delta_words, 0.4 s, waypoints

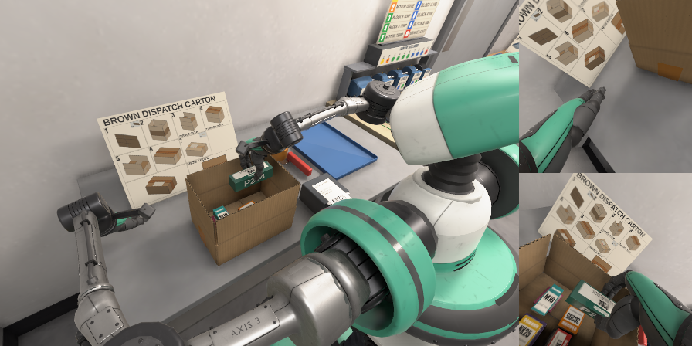R 13 506 573, 1 100 0, -55 1 84, 32, tips 15 23 124, 23 70 125, 6 70 125, -10 43 56, -22 42 51. L -292 609 371, 4 97 -23, 20 -23 -95, 30, tips 55 -104 74, 27 -144 97, 5 -153 102, -17 -145 97, -39 -123 85. Base. Camera 692, 5 66 75, 100 -7 0

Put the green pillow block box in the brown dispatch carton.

R right 3 down 109 tipaway 0 close 14t502528491i499486496m500487495r500500500l501499501 L right 1t500500501i500501501r500500500l500500500
